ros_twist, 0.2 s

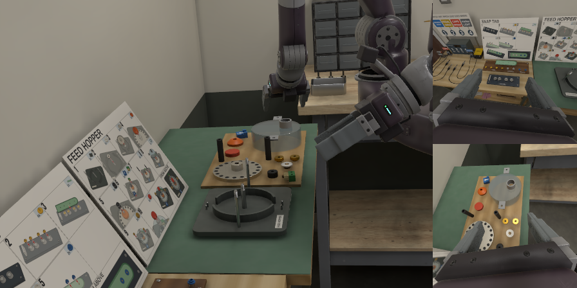R 270 -363 205, -5 -68 -73, -100 8 0, 94. L 400 349 339, 85 -14 -50, -29 -93 -23, 94. Base. Camera 699 1215 678, -13 -93 -33, -98 18 -10

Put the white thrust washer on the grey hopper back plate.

right_twist: {linear: {x: 0.000, y: 0.000, z: 0.019}, angular: {x: 0.00, y: 0.00, z: 0.00}}
right_gripper: {position: 0.054}
left_twist: {linear: {x: 0.002, y: 0.000, z: -0.001}, angular: {x: 0.00, y: 0.00, z: 0.00}}
left_gripper: {position: 0.094}
cmd_vel: {linear: {x: 0.000, y: 0.000}, angular: {z: 0.00}}
